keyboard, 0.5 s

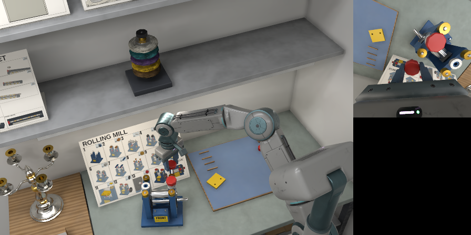R -100 1219 1037, 0 100 0, -71 0 -70, 39. Base. Camera 1417, -4 68 73, 100 6 0

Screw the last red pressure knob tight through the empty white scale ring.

> a84 r37 s69 x38
